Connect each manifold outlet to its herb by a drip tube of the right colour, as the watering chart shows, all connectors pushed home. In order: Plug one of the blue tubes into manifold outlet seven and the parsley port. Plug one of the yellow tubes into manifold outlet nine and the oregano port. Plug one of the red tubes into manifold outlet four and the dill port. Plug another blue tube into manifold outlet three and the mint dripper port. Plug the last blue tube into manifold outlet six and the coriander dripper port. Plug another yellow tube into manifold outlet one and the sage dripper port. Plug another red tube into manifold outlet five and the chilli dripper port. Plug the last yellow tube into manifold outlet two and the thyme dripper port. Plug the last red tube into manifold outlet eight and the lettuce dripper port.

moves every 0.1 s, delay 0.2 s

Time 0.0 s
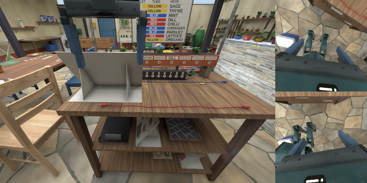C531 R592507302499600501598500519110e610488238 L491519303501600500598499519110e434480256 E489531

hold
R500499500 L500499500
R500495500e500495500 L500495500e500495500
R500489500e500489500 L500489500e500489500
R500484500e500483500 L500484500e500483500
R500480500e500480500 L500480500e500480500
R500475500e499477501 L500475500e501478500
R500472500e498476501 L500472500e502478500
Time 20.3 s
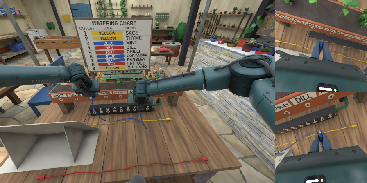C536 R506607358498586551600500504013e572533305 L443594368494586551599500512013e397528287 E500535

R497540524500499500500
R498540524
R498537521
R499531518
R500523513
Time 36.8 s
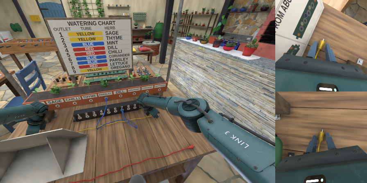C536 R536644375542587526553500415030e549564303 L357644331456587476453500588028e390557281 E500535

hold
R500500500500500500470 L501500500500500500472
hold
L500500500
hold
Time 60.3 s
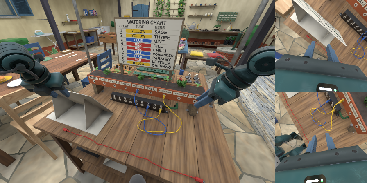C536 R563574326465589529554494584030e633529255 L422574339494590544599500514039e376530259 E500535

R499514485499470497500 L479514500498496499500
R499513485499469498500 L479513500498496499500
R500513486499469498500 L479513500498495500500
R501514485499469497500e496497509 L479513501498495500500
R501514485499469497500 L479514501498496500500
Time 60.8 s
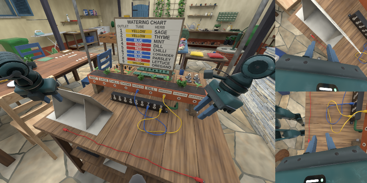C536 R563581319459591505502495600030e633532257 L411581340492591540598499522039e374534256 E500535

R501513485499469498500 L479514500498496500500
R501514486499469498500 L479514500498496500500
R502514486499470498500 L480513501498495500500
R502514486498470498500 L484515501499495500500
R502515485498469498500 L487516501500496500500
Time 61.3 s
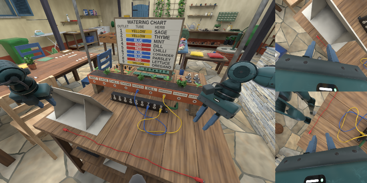C536 R563588311467593483449498586030e630533263 L400588340489593536595500530039e373537253 E500535

R502517485498469499500e492500514 L492517502501496500500e500500500
R503517485498472500500e493499511 L496517503502496501500
R502511491498482500500e495500508 L499510503
hold
R500500499
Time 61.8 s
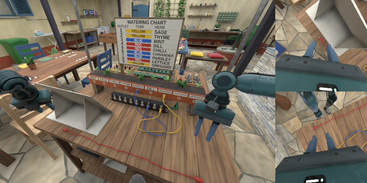C536 R564596303482592466413501549030e627533269 L395596341485592536593500537039e373537253 E500535

hold
R500501499500498500500 L500501500500499500500
R501508494499488500500 L500508502501498500500
R502515488498477499500 L500516503502496501500
R503519485497471499500 L501520504502496501500
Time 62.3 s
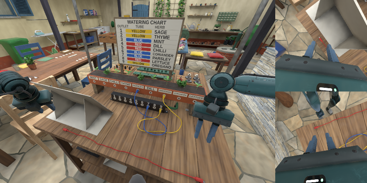C536 R564597303485592465410502544030e626533271 L395597342485592536593500538039e373538254 E500535

R503519485496469500500 L501520504503496501500
R503520485496469500500e489504515 L501520504503496502500
R504520486497470500500e489503514 L501520504503496502500
R504519487497470500500e490505513 L501519504503496501500
R503519487496470500500e490506513 L501519504503495501500
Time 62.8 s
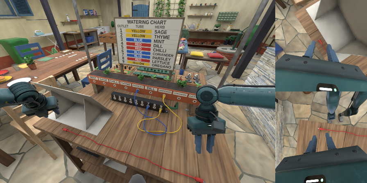C536 R566607295507590457400504493030e622536277 L395607344480590539589501545039e374539257 E500535

R503519487496470500500e489508513 L501520504503495501500
R503520488497470500500e488507513 L501520504502496501500
R502522489497474500500 L501522503502497501500
R502525491498479500500 L500525503502497501500
R502529494498486500500 L500530502502498501500
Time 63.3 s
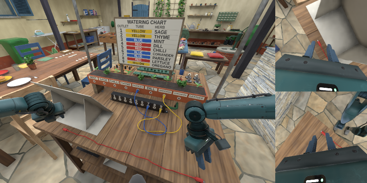C536 R568617289530587461419502442030e616539284 L396617346475588541586500552039e376542262 E500535

R501533496499491501500 L500533501
R500532499 L501532500e506508511
R500528500500499500500 L500528500e507507512
R500521500 L501520500
R500514500 L500514499
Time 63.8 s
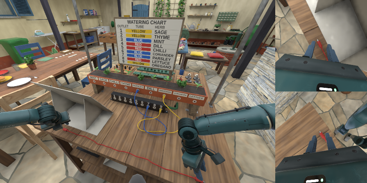C536 R568633286536587466431500428030e612547288 L396633347473587542584500554039e379546267 E500535

R500507500 L500506499
L500502500
R500500500
hold
hold
hold
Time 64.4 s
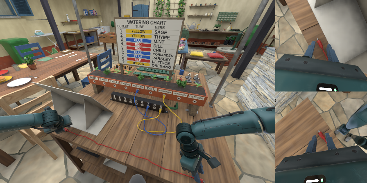C536 R568638286537586465431500428030e610551290 L396638347473587542584500554039e380548270 E500535

hold
R500505499 L499503500500500500494
R500510499 L498505501
R500509499 L498507501
R500504500 L498507501
R500505500 L499508500
R500508500 L500509500
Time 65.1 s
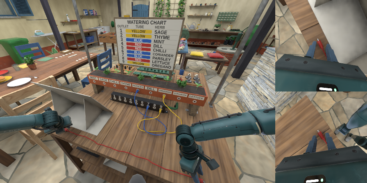C536 R568641286536586465431500428030e609553290 L395640347473587542584500554033e381549270 E500535

R500509500 L500509500
R500507500 L500507500
hold
L500501500
hold
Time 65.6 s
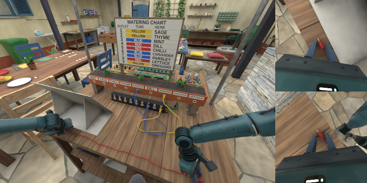C536 R568645286537586465431500428030e608555290 L395644347473587542584500554033e382551272 E500535

R500500500501500501470 L500500500500500500467
hold
R500500500500500500500
hold
hold
hold
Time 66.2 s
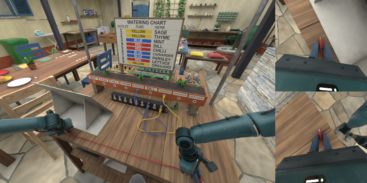C536 R568645286536587466431500428014e608555290 L395644347473587542584500554015e382551272 E500535

hold
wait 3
R501495501 L500496500
R500488503e501490501 L501489500
R499478506500501500500 L504477500
R497469508500502500500 L509469499
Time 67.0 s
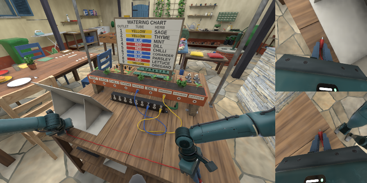C536 R568644286536587466431500427013e609554290 L396644347473587542584500554013e382551272 E500535

R496464511500505500500 L517462496500501500500
R496462513500508499500 L525459492500502500500
R496465515500514499500e502490499 L534459488500503500500e497484495
R495469516500518500500e504485496 L541461484500503500500e500489500
R495474516500522500500e504486496 L547464481500504500500e502487503
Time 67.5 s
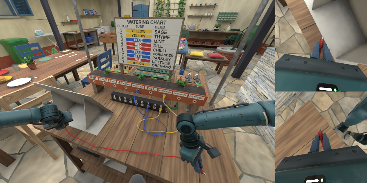C536 R567628291534587464426500432013e611545289 L402627345474587543585500553013e379545267 E500535

R495475517500524500500e504488496 L549465479500505500500e505487507
R495476517500524500500e503492496 L550465479500505500500e509486513
R495475518500524500500e504491496 L551465479499505500500e512485517
R495476519500524500500 L551465479499505499500e514483519
R495476519500524500500 L550465479500505499500e519482522
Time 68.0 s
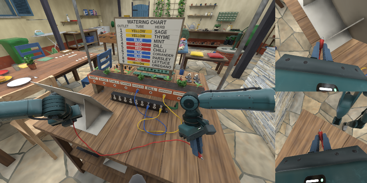C536 R564613299518587454406500465013e613539287 L426608335477586545589500546013e380538269 E500535

R494476518500524500500 L550465479500505500500e523479525
R494476519500524499500 L550465480500505500500e527476526
R493476520500525499500 L548468482500505500500
R492477522500527500500 L543472485500505500500
R490479525501529500500 L535479490499504500500
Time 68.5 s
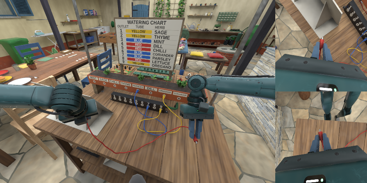C536 R561601309496587450400501508013e615535285 L452590324481586547593500538013e391528281 E500535

R487480529501531500500e498494501 L527486496499503499500
R484482533500534500500e496492502 L517493503500503499500
R483483535500536500500e495492503 L511497508500503499500
R483484536501537499500e496493502 L509500511500503500500
R483484537501537499500e496493502 L509501511
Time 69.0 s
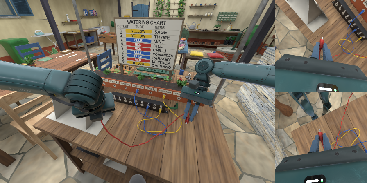C536 R555590323471587459419501558013e614532285 L468580319484587547595500531013e403520289 E500535

R483483538501537500500e495491502 L508501510500502500500
R484484538500538500500e494488502 L508501510500503500500
R485486536500538500500 L508501510
R486488535501537500500 L508500510500502500500
R488493533501537499500 L508500510500503500500
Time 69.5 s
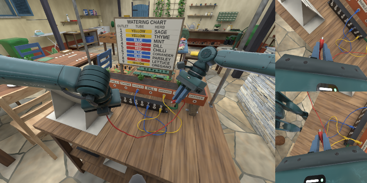C536 R547581342453587486473501596013e611527286 L473580325486587548596500527013e407521292 E500535

R490498530500537499500e491485502 L508500510
R491502528500537500500 L508501510501502500500
R493505526501538500500 L508501510501502500500
R493507524501538499500 L508501510500503500500
R494506524500538499500e479485508 L508500510500503500500
